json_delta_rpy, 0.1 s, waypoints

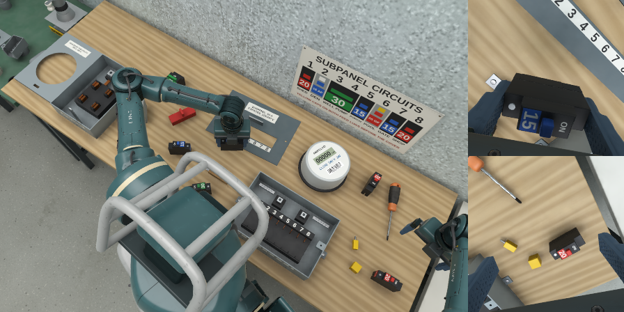R 529 -345 1022, 0 0 -100, -4 -100 0, 110. L 375 263 930, 0 0 -100, 76 -65 0, 75. Base. Camera 26 -137 1977, 28 31 -91, 76 -65 1

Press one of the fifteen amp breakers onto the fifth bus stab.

{"right": {"position": {"x": -0.1, "y": -0.1, "z": -0.1}, "rotation": {"roll": 0.0, "pitch": 0.1, "yaw": 0.6}}, "left": {"position": {"x": -2.1, "y": -10.1, "z": 38.0}, "rotation": {"roll": 0.0, "pitch": 0.0, "yaw": -10.5}, "grip": 0.59}, "base": {"forward": 0.2, "left": 0.2, "turn_left": 0.0}}
